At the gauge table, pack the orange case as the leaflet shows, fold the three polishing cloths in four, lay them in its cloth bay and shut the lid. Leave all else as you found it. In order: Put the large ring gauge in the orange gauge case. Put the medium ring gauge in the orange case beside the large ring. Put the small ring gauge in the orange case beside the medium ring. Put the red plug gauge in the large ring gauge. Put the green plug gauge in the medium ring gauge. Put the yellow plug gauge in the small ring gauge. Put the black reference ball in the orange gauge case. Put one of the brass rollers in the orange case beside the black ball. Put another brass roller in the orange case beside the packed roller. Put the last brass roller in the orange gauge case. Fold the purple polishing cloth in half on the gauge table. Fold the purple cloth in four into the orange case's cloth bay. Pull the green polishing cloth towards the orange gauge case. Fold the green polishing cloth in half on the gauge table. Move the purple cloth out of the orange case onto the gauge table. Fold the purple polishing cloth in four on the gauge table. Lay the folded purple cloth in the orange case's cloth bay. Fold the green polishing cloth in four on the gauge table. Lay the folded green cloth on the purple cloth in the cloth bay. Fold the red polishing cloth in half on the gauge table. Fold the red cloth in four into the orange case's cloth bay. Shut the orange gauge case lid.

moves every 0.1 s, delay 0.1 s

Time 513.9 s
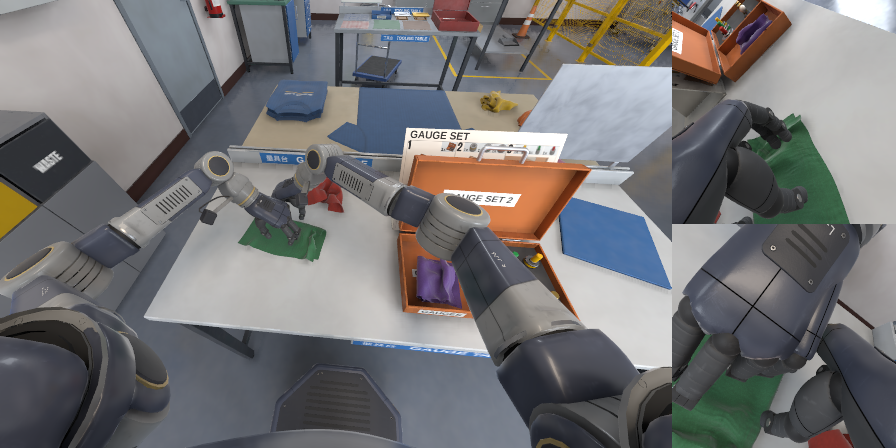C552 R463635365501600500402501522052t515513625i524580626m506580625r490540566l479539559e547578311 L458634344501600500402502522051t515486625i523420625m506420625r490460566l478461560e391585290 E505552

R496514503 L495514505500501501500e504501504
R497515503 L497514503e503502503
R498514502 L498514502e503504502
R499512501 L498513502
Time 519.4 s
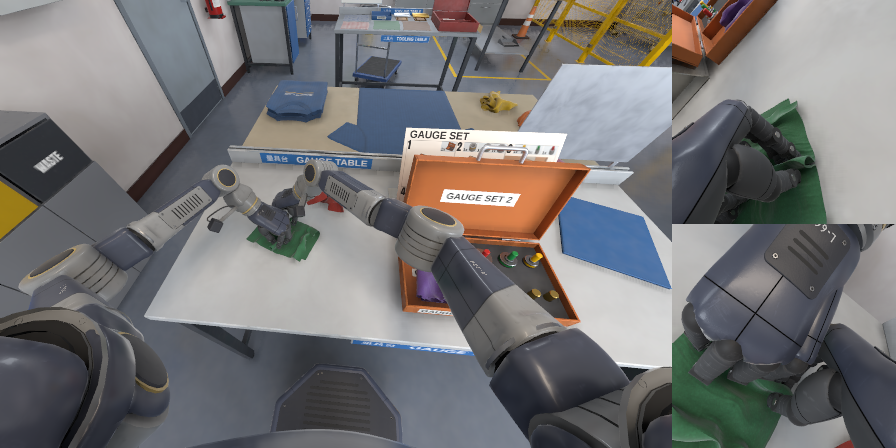C552 R460646368500600501403500523003t515533625i525550626m507552626r490540566l479539559e538583309 L455646348500600500403500523003t515467625i524451625m507449626r490460566l478461560e393588292 E505552

Rt502518495i497492497m499494496r500500498l500500498 Lt501483495i498507498m499505497r500499498l501500498
Rt503527491i495488495m498490494r500500497 L500504499t502474491i496510496m499509494r500500497
R502503498t503527490m498489494l501500497 Lt503473490i496512495m499511494l501500497
Ri496487495r500500497l501501497 Lr500500497l501500497
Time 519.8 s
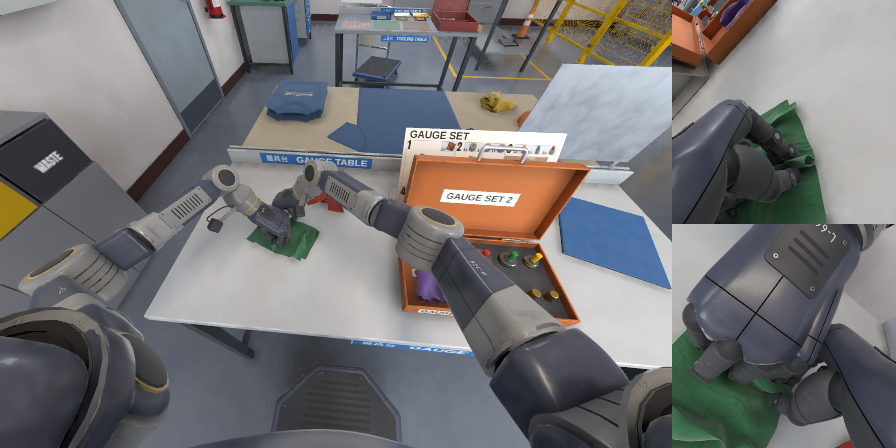C552 R460646368500600501403500523000t515535625i524550626m505551625r490540564l479539558e538583309 L455646348500600500403500523001t515466625i524451625m507450625r490460564l479461558e393588291 E505552

Rr500500497 Lt503473489i496512495r500500497
Rl500500498 Lt503472489r500500497l501500498
Ri494490496r500500497l500500498 Lr500500497l500500498
Rl500500498 Ll500500498
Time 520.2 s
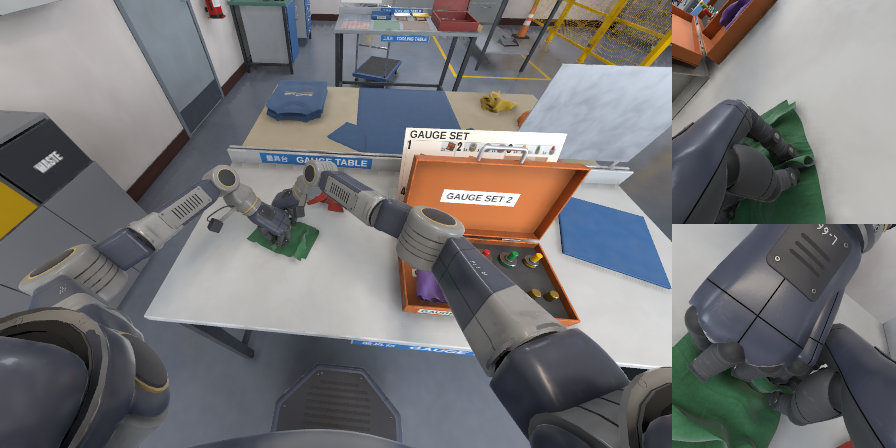C552 R460646368500600501403500523000t515535625i526547625m504550625r490540560l479540554e538583309 L455646348500600500403500523000t515466625i522451625m509450625r490460561l479461555e393588291 E505552

R502504500t503526490r500501497l500501498 Li498513494r500499497l500500498
Ri495489495l500501498 Ll500499498
Rr500501498
Rr500501498l500501499 L500504498i494511495m496511494r499499498
Rl500501499 Ll500499499
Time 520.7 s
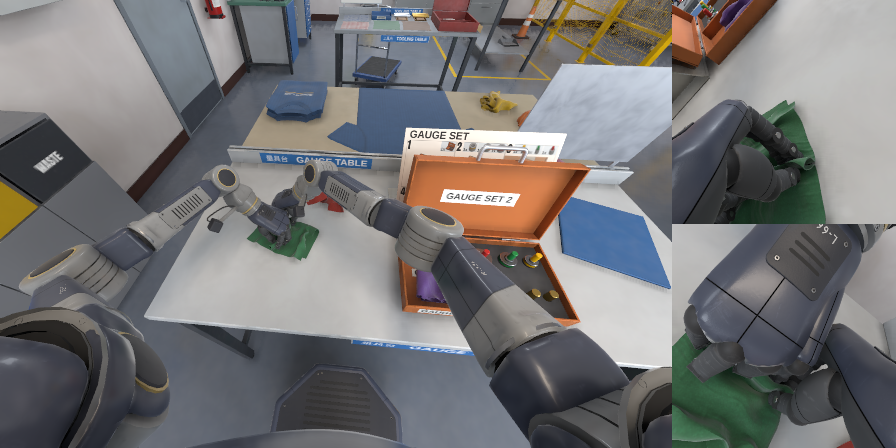C552 R460646368500600501403500523000t515535625i527548625m504550625r490541557l478541552e538583309 L455646348500600500403500523000t515466625i526453625m509450625r490459558l479460552e393588291 E505552

R502503499r499501499 Lm498512494
Rr499502499 L501504499r500499499l500499499
Lt505473490r500498499
Rr500501500
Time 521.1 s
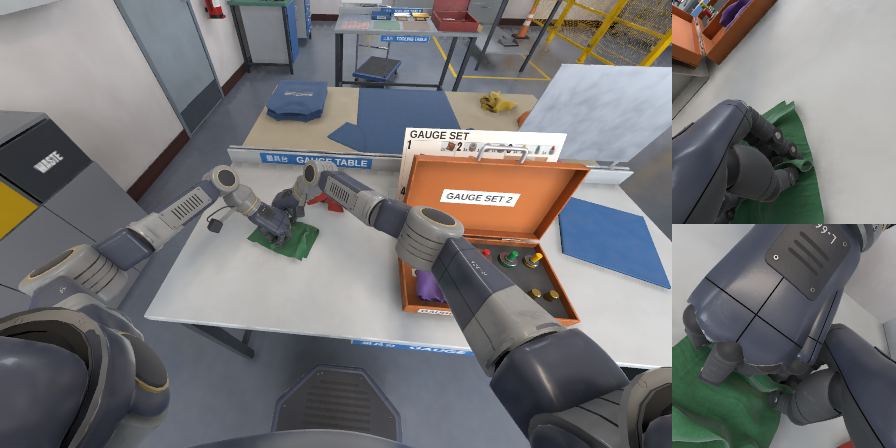C552 R460646368500600501403500523000t515535625i527548625m504550625r490542556l478542551e538583309 L455646348500600500403500523000t513465625i526452625m505450625r490459556l478459551e393588291 E505552

hold
R502504499
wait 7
R502498500 L500498498
R503491499499500500500 L500491498
R503482500 L500482498
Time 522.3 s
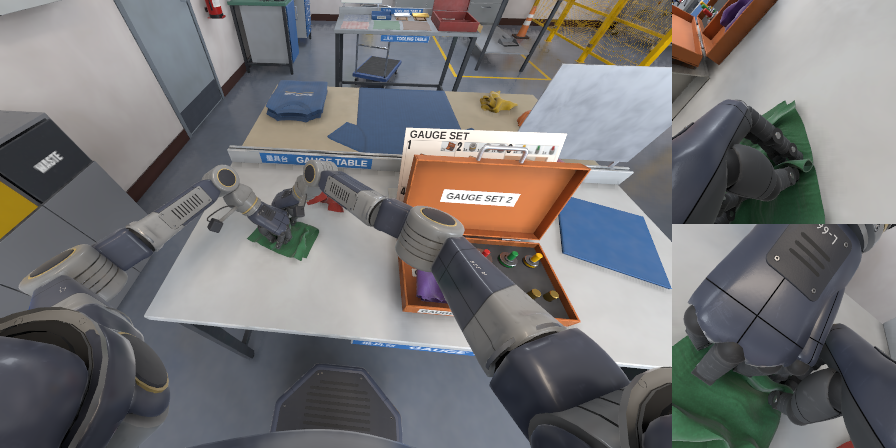C552 R460646368500600500403500523000t515536625i527548625m504550625r490543556l478542551e538583309 L455646348500600500403500523000t514465625i526452625m506449626r490457556l478458551e393588291 E505552

R503476499 L500476497
R504473498 L501474497e497487504
R504473499 L501474497e497486504
R504473500 L502474498e498487505
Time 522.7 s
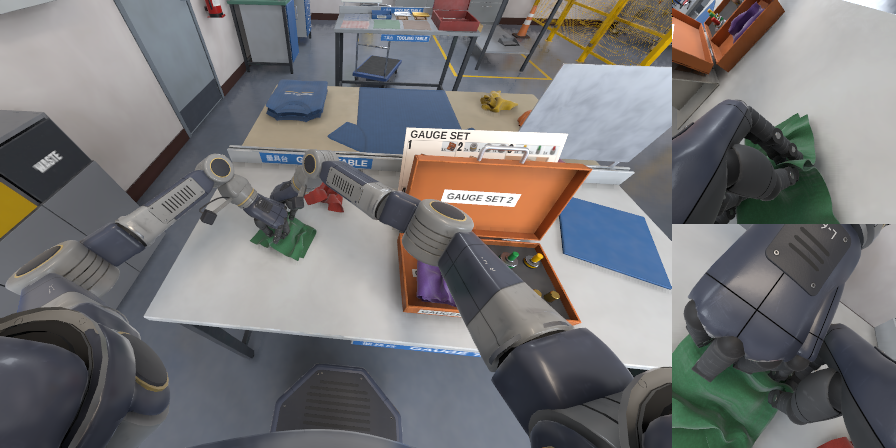C552 R460637367500600500403500523000t515536625i527549625m504550625r490543556l478542551e542580310 L455637347500600500403500523000t514465625i526452625m506449626r490457556l478458551e392584291 E505552

R504474499 L502474498
R504474499 L503475496
R505475498 L504476496
R507476497 L506477495
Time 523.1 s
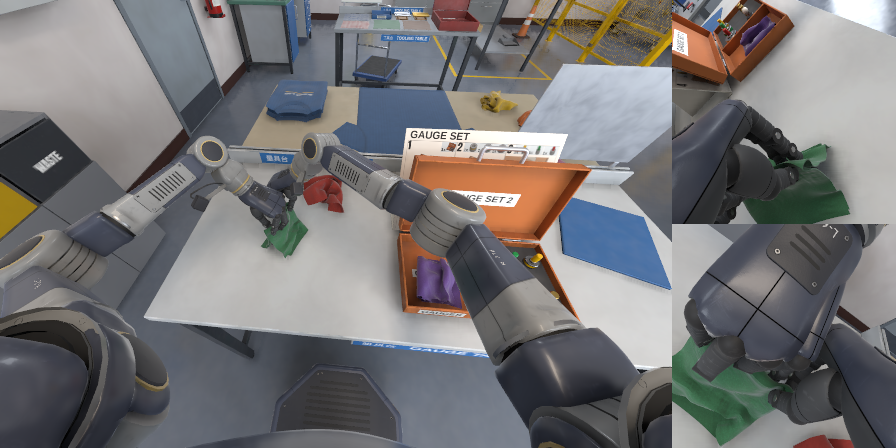C552 R461626367500600500403500523000t516536625i527549625m504550625r490543556l478542551e545576312 L456626346500600500403500523000t514465625i526452625m506449626r490457556l478458551e390580292 E505552

R510477497e510487504 L509477495
R514477495500499500500e514487504 L513478493499499500500
R518478494500498500500e517492502 L517479491499498500500
R520480493500498500500e518496501 L520482490500498500500e502490506
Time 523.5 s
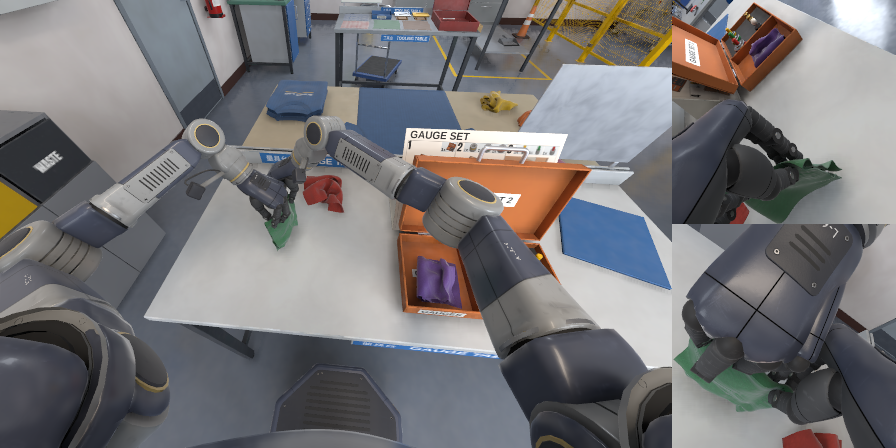C552 R464617365500600500403500522000t516536625i527549625m504550625r490543556l478542551e550571313 L460616345500600500403500522000t514465625i526452625m506449626r490457556l478458551e390576294 E505552

R521483492 L521485490e503490507
R521487492500499500500 L520489490500499500500
R521491492500498500500 L520491490500498500500
R521493492 L521493490
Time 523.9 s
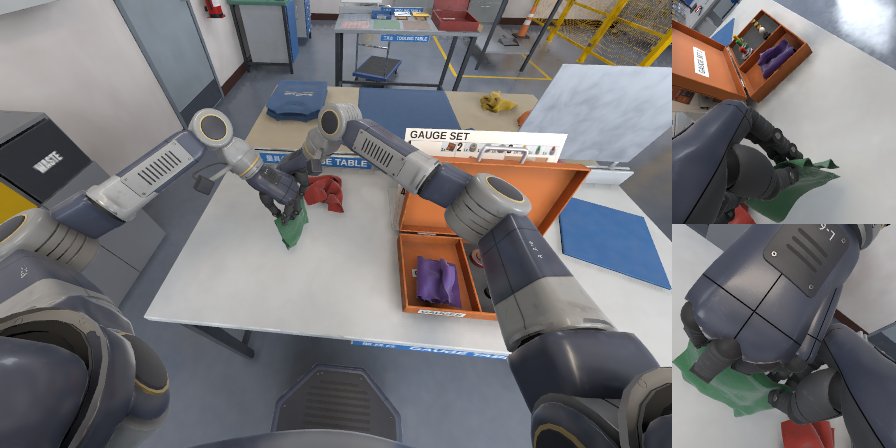C552 R472609362499600500402500520000t516536625i527549625m504550625r490543556l478542551e559570313 L468609341500600500402500520000t514465625i526452625m506449626r490457556l478458551e391572296 E505552

R522493492500499499500 L521494490500499500500
R523494492500498499500 L522495490500498500500
R524494492 L524495489e507494509
R525495491500499500500 L524495489500499500500
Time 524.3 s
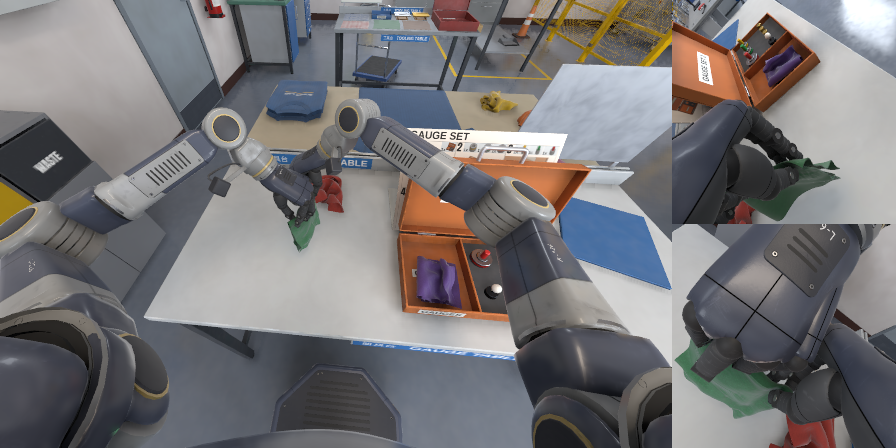C552 R481607359500600500402500517000t516536625i527549625m504550625r490543556l478542551e568571312 L477607338500600500402500518000t514465625i526452625m506449626r490457556l478458551e393571299 E505552

R525495491500499500500e522501493 L525496488
R526496491500499500500e522499493 L525497488500499500500
R526497490500499500500 L525498488
R525497491 L524498489499499500500
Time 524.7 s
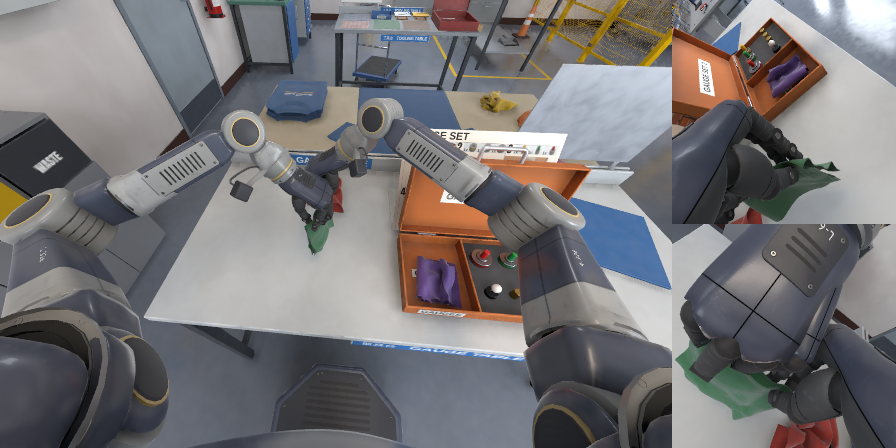C552 R491605355500600500401500516000t516536625i527549625m504550625r490543556l478542551e577571309 L487605334500600500401500516000t514465625i526452625m506449626r490457556l478458551e397568303 E505552

R522498492500499500500 L521499490
R517499494 L517499492500499500500
R512499496 L512500493
R507499498 L506500495
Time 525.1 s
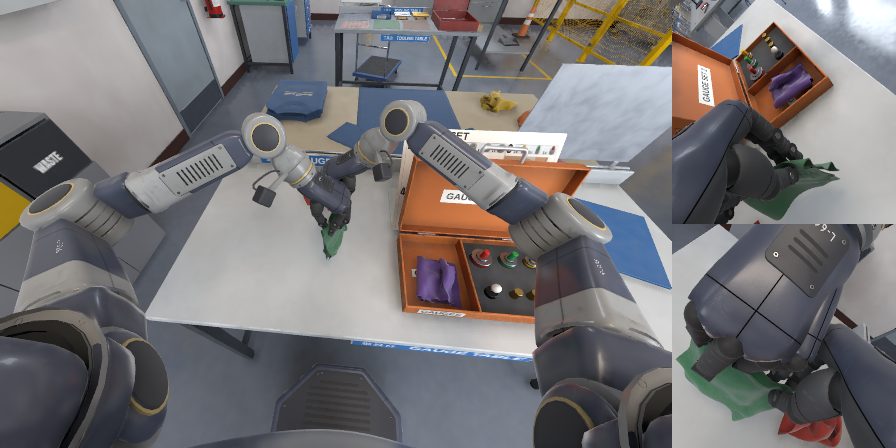C552 R499604351499600500401499515000t516536625i527549625m504550625r490543556l478542551e585573305 L496604330499600499401499515000t514465625i526452625m506449626r490457556l478458551e402568308 E505552

L502500497500500499500
hold
hold
hold
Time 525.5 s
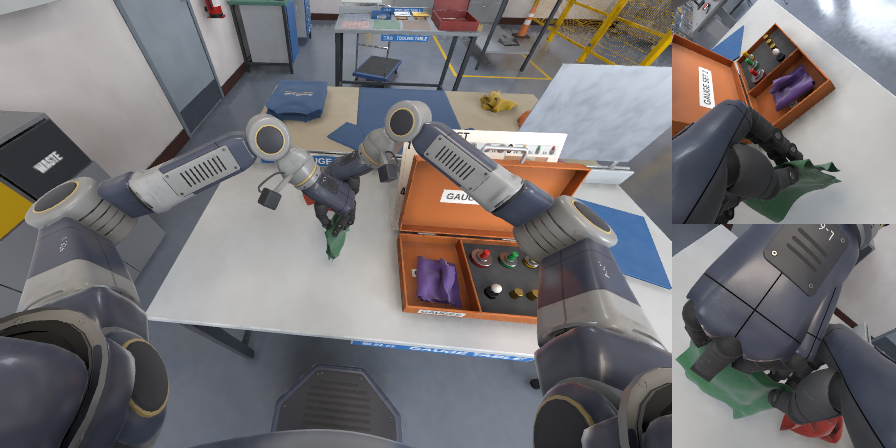C552 R501604351499600499401500515000t516536625i527549625m504550625r490543556l478542551e586573304 L498604330500600499401500515000t514465625i526452625m506449626r490457556l478458551e403568308 E505552

hold
hold
hold
hold
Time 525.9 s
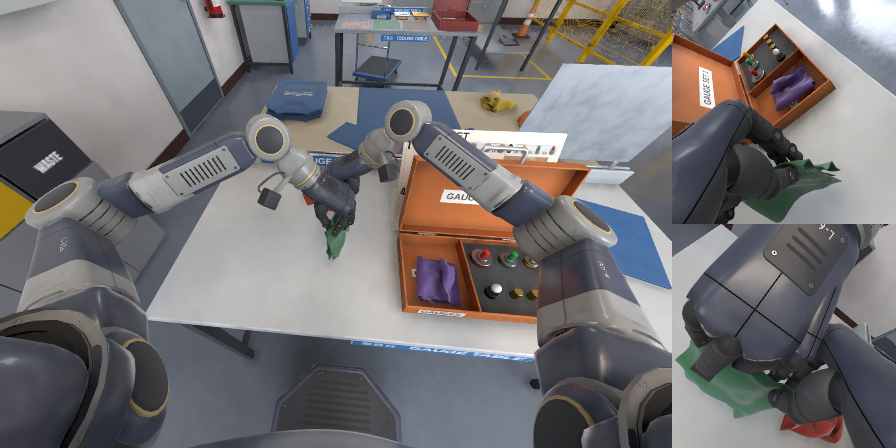C552 R501604351499600499401500515000t516536625i527549625m504550625r490543556l478542551e586573304 L498604330500600500401500515000t514465625i526452625m506449626r490457556l478458551e402568308 E505552

hold
hold
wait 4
R505501496 L504502494e500496501
R509502492 L508503490e504498503
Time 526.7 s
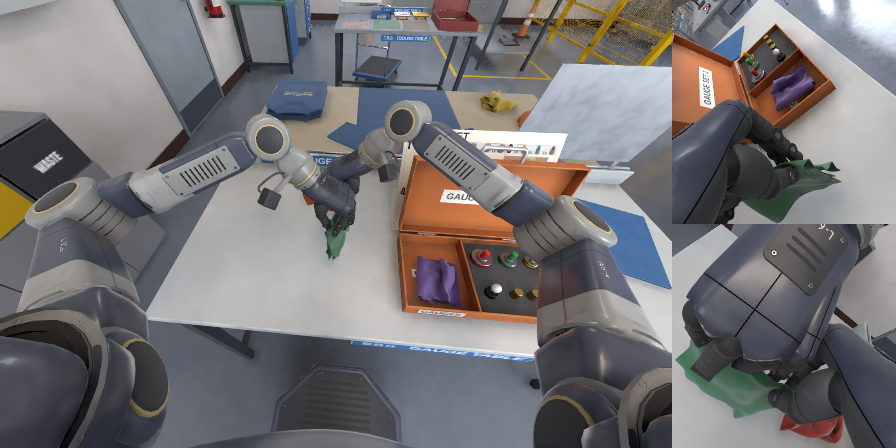C552 R501604350500600499401500515000t516536625i527549625m504550625r490543556l478542551e586573304 L498604330500600499401500515000t514465625i526452625m506449626r490457556l478458551e402568308 E505552

R514504488501499499500 L513504487500499500500e506501504
R517505486 L516506485e507500505
R518505485 L517507483e509500506
R518506486500499500500 L518506484500499500500e511501507
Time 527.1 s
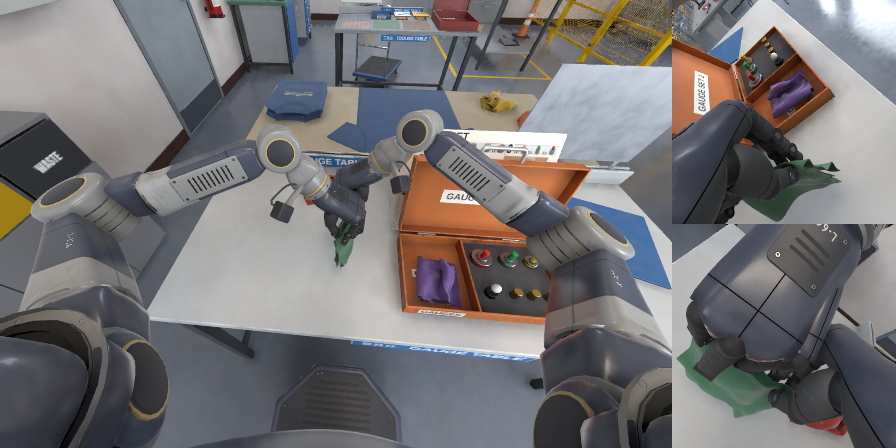C552 R507606345500600500401500514000t516536625i527549625m504550625r490543556l478542551e591576301 L503607325500600500401500514000t514465625i526452625m506449626r490457556l478458551e404567310 E505552

R518506487 L518506486
R518506488 L518507486
R519506489 L518506488
R519506490 L519506489
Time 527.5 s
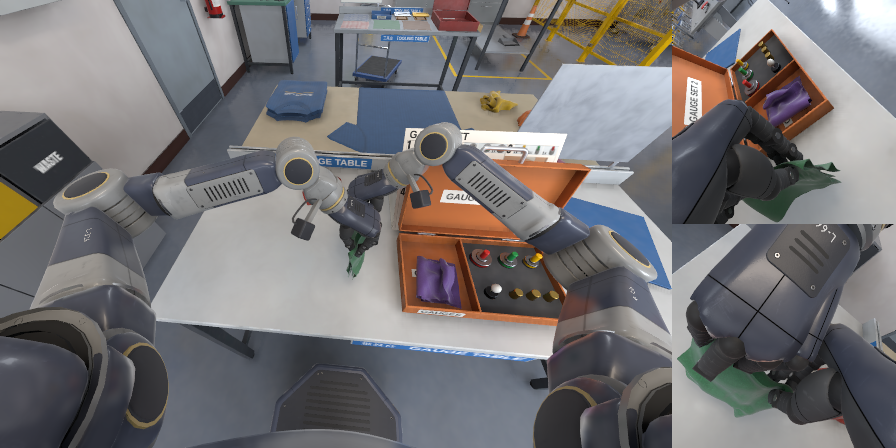C552 R515610339500600500401500513000t516536625i527549625m504550625r490543556l478542551e599580293 L512610319500600500401500513000t514465625i526452625m506449626r490457556l478458551e411568314 E505552

R519506492500499499500e513503487 L519507490
R520506493 L519507491500499500500
R520506494 L520506493e517499508
R520506495 L520506494e519497508
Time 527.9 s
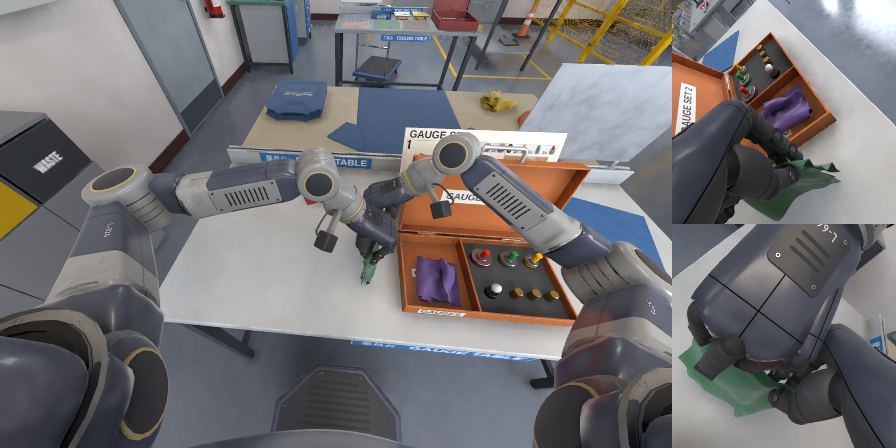C552 R523612337500600500401500512000t516536625i527549625m504550625r490543556l478542551e603581288 L519612316500600500401500512000t514465625i526452625m507449626r490457556l478458551e416568316 E505552

R521506496501500501500 L520507495501500501500
R521506497 L521507495
R521506498500500501500 L521506496500500501500
R521506498500500502500 L521507496500500502500
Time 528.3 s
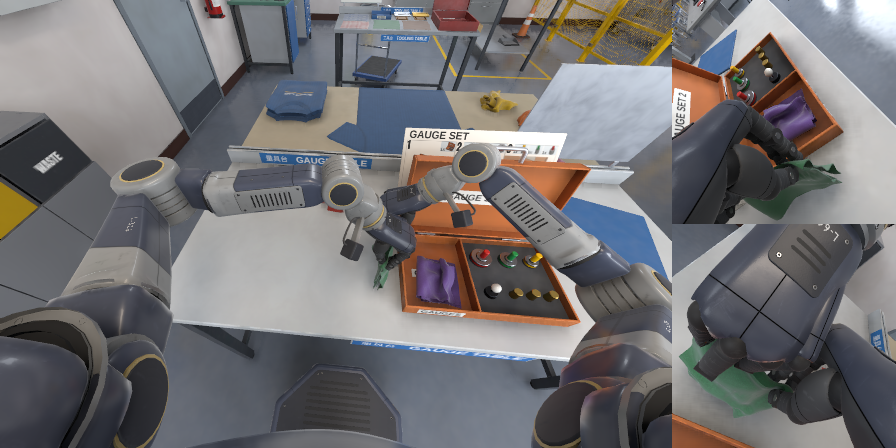C552 R531615335499600501401499512000t516536625i527549625m504550625r490543556l478542551e607585281 L528615315498600500401498512000t514465625i526452625m507449626r490457556l478458551e425567320 E505552

R521506498500500503500 L521507496500500502500
R522506497500500503500e507505484 L521506496501500502500
R522505497501500503500 L521506496501500503500
R521505497501500503500 L522505496500500504500e528493504
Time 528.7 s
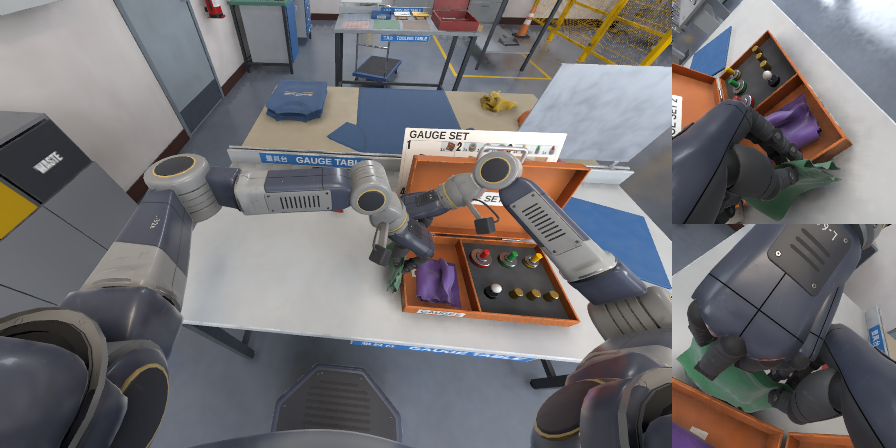C552 R542618334494600501401494512000t516536625i527549625m504550625r490543556l478542551e611589272 L539618314494600501401494512000t514465625i526452625m507449626r490457556l478458551e439567323 E505552

R521504497501500504500 L522505496501500505500
R522504497501500505500 L522504496501500505500
R522504497501500506500 L521505495501500505500
R521505497501500506500e501505486 L521505495501500506500
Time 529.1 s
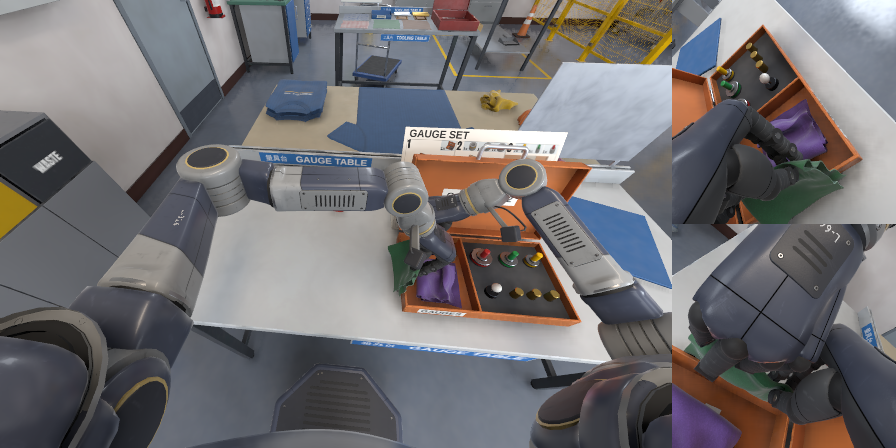C552 R550619333487599502402487512000t516536625i527549625m504550625r490543556l478542551e612592266 L547619313487599501402487512000t514465625i526452625m507449626r490457556l478458551e449563323 E505552

R520505498500500506500 L521506496501500506500
R520506498500500505500 L521506496501500505500
R518506498501500505500 L518507497501500505500
R516505498501500505500 L516506497501500505500
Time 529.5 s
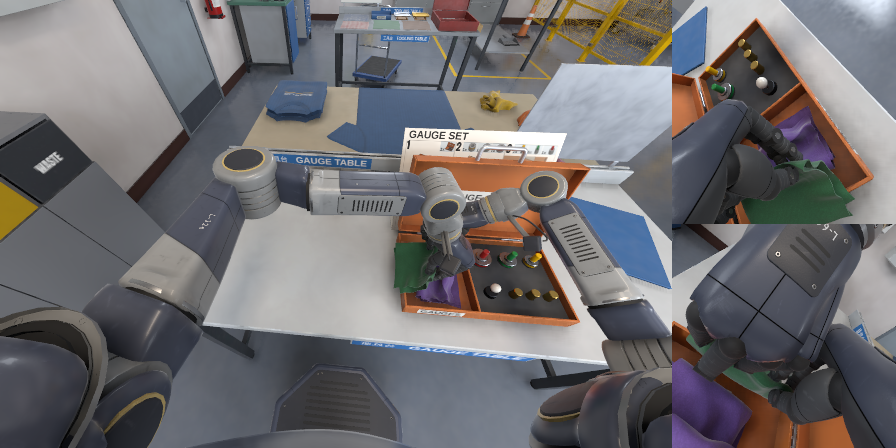C552 R559623333478598503403478512000t516537625i527549625m504550625r490543556l478542551e612596260 L556623312478598502403478512000t514465625i526452625m507449626r490457556l478458551e463563322 E505552

R511504498501500503500 L511505497501500504500
R507503499500500502500 L508503497
R503501499500500501500 L503501498500501501500
hold
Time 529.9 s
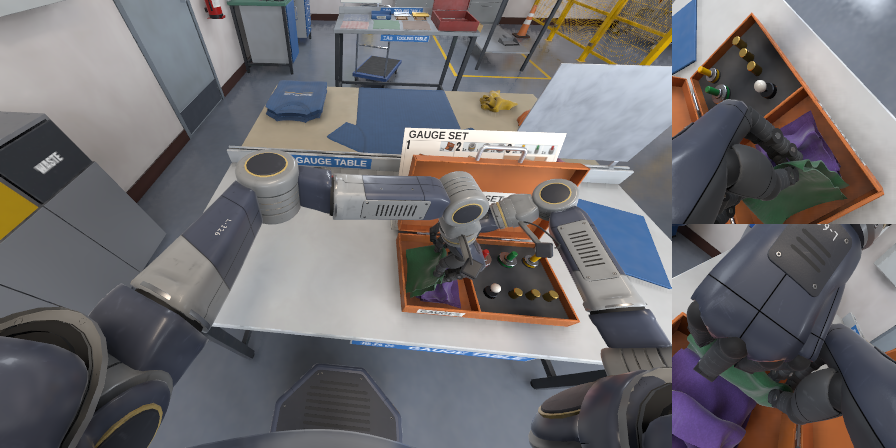C552 R563625332473596503405473512000t516537625i527549625m504550625r490543556l478542551e611598257 L560625312473596503404473512000t514465625i526452625m507449626r490457556l478458551e471563319 E505552

R499499500 L499500498500500500500
hold
hold
R502501499500500501500 L503501498500500501500
R506503499500500503500 L506503498501500502500
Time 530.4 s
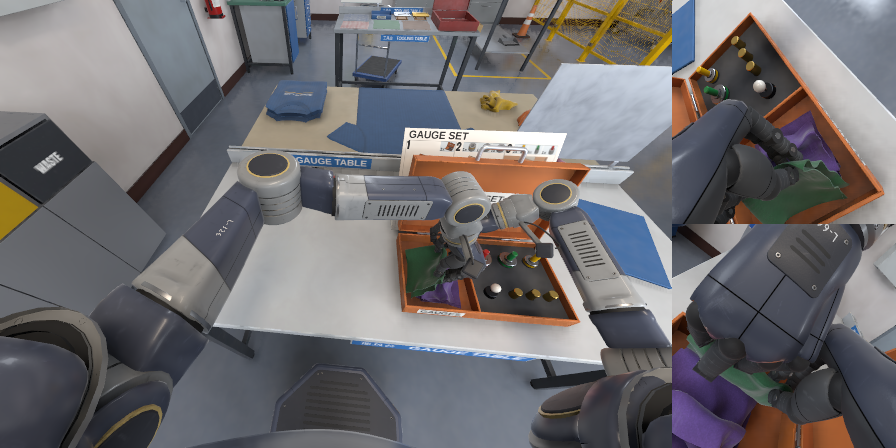C552 R564625332473596504405472512000t516537625i527549625m504550625r490543556l478542551e611599257 L561625312472596503405472512000t514465625i526452625m507449626r490457556l478458551e473563318 E505552

R509506498501500504500 L509506497501500503500
R510508498501500505500 L511508497501500504500
R511509498501499505500 L511509497501500505500
R510509498501499505500 L511510498501500506500e525499486
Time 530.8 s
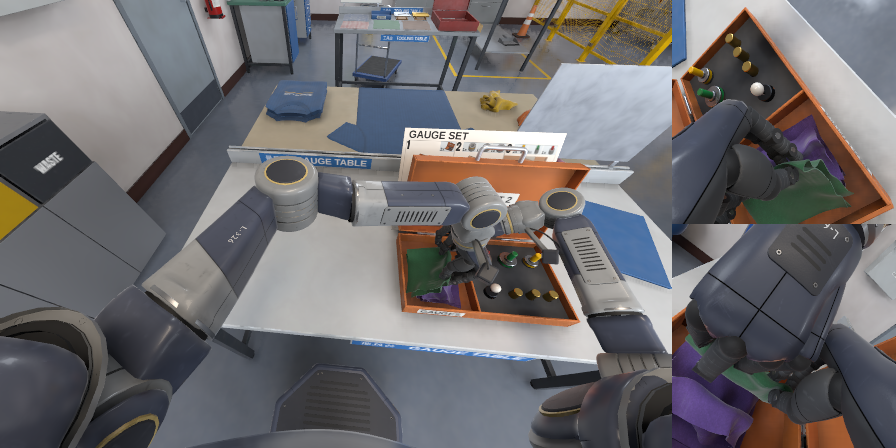C552 R567628332466594504407466512000t516537625i527549625m504550625r490543556l478542551e610601255 L565628311467594504406467512000t514465625i526453625m507449626r490457556l478458551e479564316 E505552

R510510498501500506500 L510510498501500506500
R510510498500500506500 L510510497501500506500
R509510498500500506500 L510512497501500506500
R509510498501500506500 L510511498501500506500
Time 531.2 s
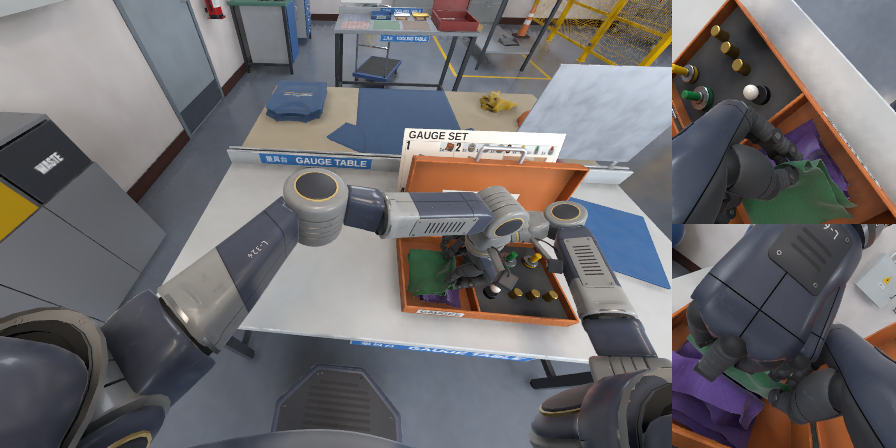C552 R572633331458591505410457511000t516537625i527549625m504550625r490543556l478542551e608603255 L569633311458591505410458511000t514465625i526453625m507449626r490457556l478458551e489564310 E505552

R508509498501500506500e500501502 L508510498501500506500
R506508499501500505500 L507508498501500505500
R505506499501500503500 L505506498501500504500
R503503499500500502500 L502504498501500503500
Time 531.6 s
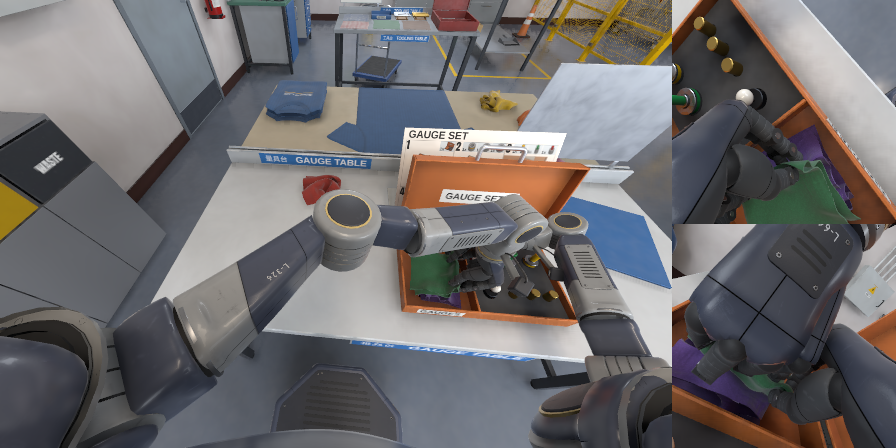C552 R575637331450586506414450511000t516537625i527549625m504550625r490543556l478542551e607604255 L573637310451587506414450511000t514465625i526453625m507449626r490457556l478458551e500566300 E505552

R500501499500500501500
L499499499
hold
L499499499
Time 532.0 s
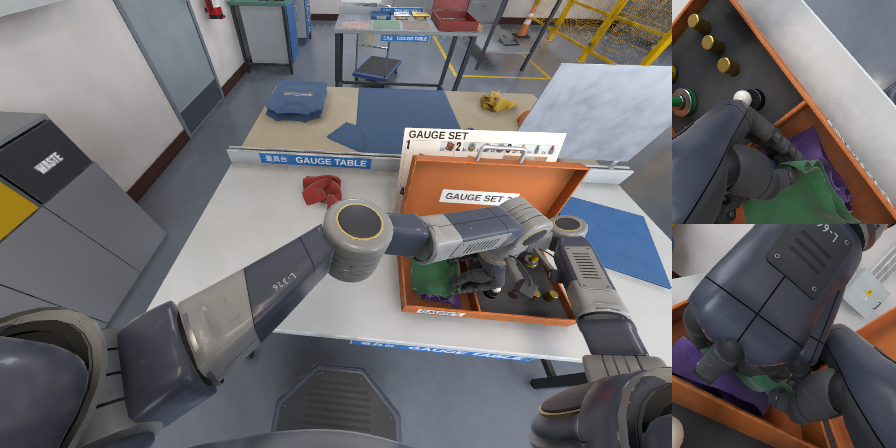C552 R576637331449586506415448511000t516537625i527549625m504550625r490543556l478542551e607604255 L574638310449586507415448511000t514465625i526453625m507449626r490457556l478458551e503567296 E505552

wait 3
L497499499
R498500500 L496499499
hold
hold
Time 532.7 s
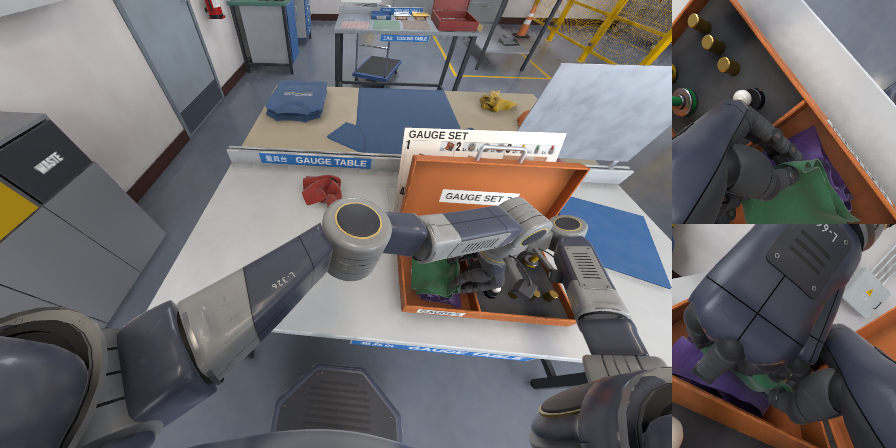C552 R576637331449586506415448511000t516537625i527549625m504550625r490543556l478542551e607604255 L573638311449586507415448511000t514465625i526453625m507449626r490457556l478458551e503567297 E505552

R499499499
L498499498
R498499499
L497499499
R497499499500500499500 L496499499500500499500
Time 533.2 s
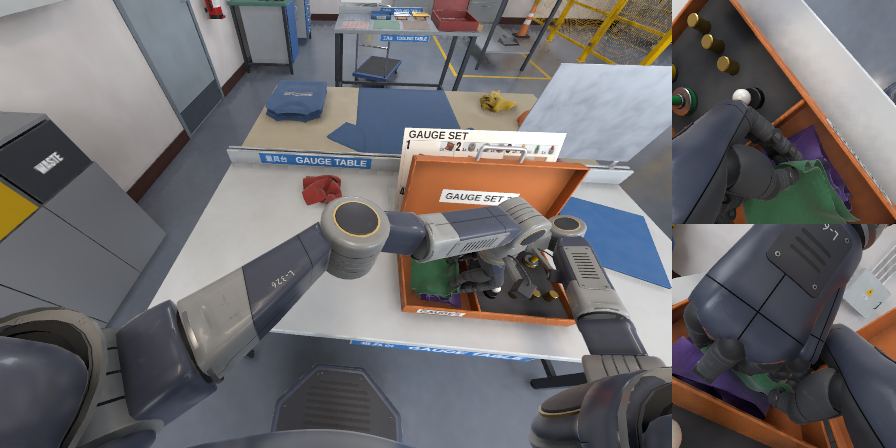C552 R575637331449586506415448511000t516537625i527549625m504550625r490543556l478542551e607604255 L573638310449586507415448511000t514465625i526453625m507449626r490457556l478458551e502567298 E505552

R497499499 L496499499
R497499499500500499500 L496498499
R497499499 L496498499500500499500
R497499499500500499500
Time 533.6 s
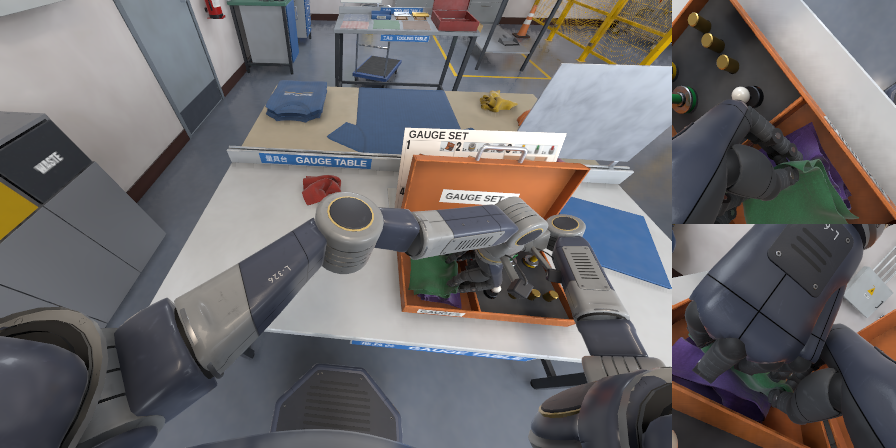C552 R575637331450586506414450511000t516537625i527549625m504550625r490543556l478542551e607605255 L572637310450586507414449511000t514465625i526453625m507449626r490457556l478458551e500567300 E505552

hold
L498500498
hold
hold
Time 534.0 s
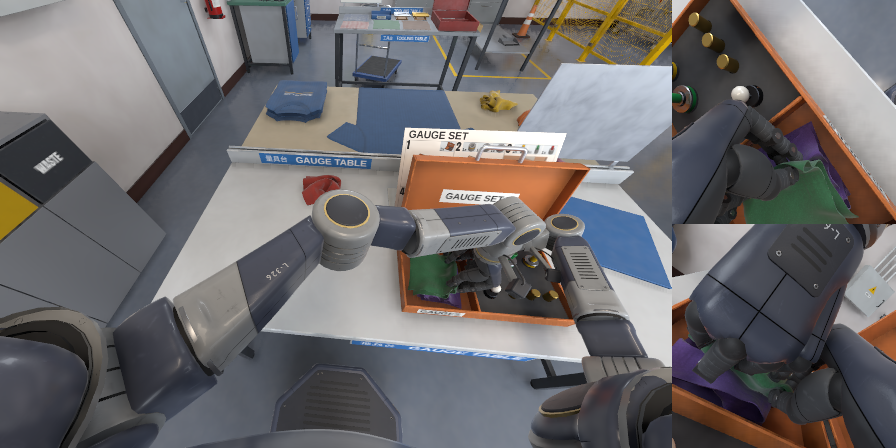C552 R574637331450587506414450511000t516537625i527549625m504550625r490543556l478542551e607605255 L572637310450587507414450511000t514465625i526453625m507449626r490457556l478458551e499567301 E505552

Rt502523491i493489496 Lt504474490i494510496m499512493
Rt501513494i495496498m502498497r500498502l500499501 Lt503484494i497502498m499503496r500501502l500501501
Rt500498499i497510500m502510500r500496505l501497504 Lt502500499i499489501m499491499r500501503l500501503
Rt500490500i500517501m501517501r500499506l500499506 Lt501509499i500484501m498485499r500501506l500501505
Rt499488501i500517500m502517502r500499505l501499505 Lt502512500i500484501m499485500r500501505l501501505
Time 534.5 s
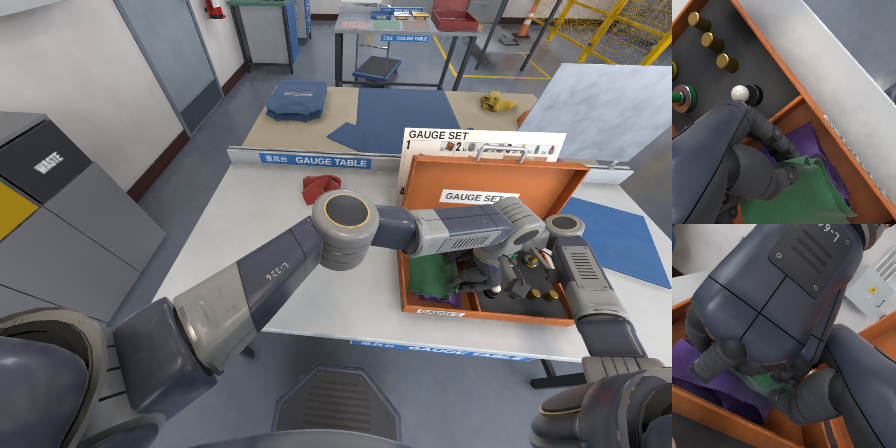C552 R574637331450587506414450511000t516537624i524552626m505552624r490541558l478540552e607605255 L571637310450587507414450511001t513463624i525449625m507446625r490458557l478459552e499567301 E505552

Ri500513499m501511501r500500503 Li499488499l501501503
Rt500496500i499504499m501504500r500500502l500500502 Lt500504500i499495499m500496500r500500502l500500502
Rr500500502l500500502 Lr500500502l500500502
Ri500499500m500499500r500500502 Lm500501500r500500502
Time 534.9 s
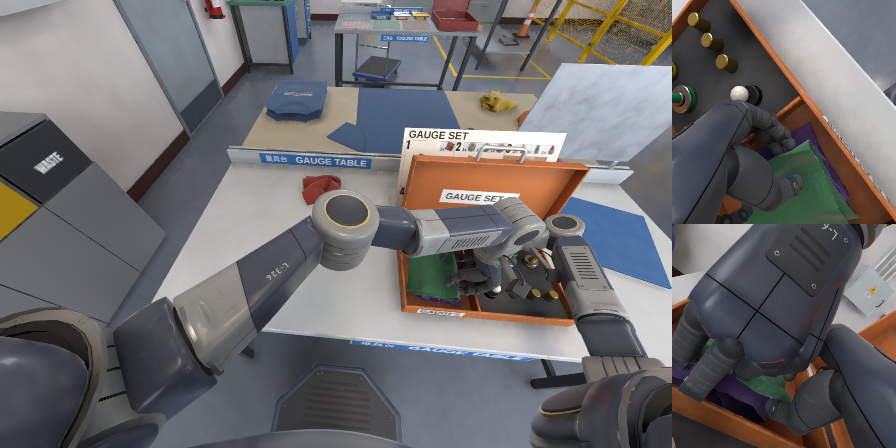C552 R574637331450587506414450511027t515526625i524568625m506568625r490540563l478539557e607605255 L571637310450586507414450511027t515474624i524433625m506432625r490459562l478460557e499567301 E505552

Rr500500502 Lr500500502
Rl501500501 Ll501500501
Rr500500501 Lr500501501
Lr500501501
Ll500501501
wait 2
L499498499500500499500
R502497499500500498500 L502497499499500497500
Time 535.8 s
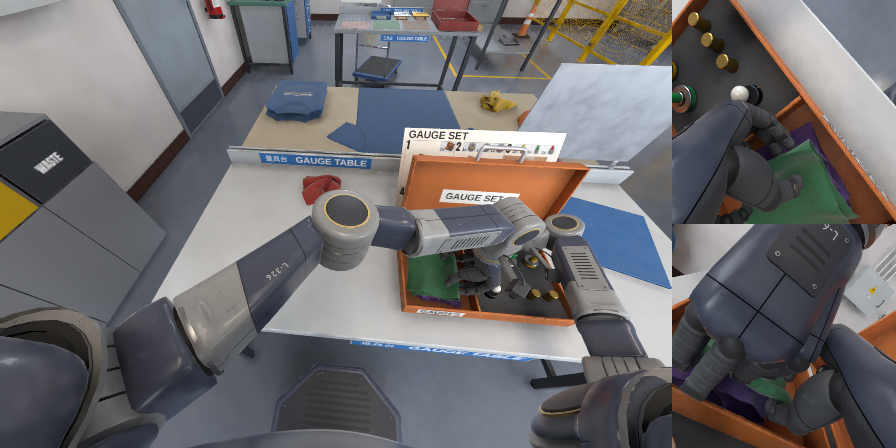C552 R574637331450587506414450511026t515526624i524567625m506567625r490540566l479539560e607605255 L571637310450587507414450511027t515474624i523432625m506433625r490460566l479461560e499567301 E505552

R505495499499500495500 L504495499499500495500
R506493499499500493500 L505493499499500493500
R506491499499500491500 L505491499499499492500
R505489499499500490500 L504490498499499491500
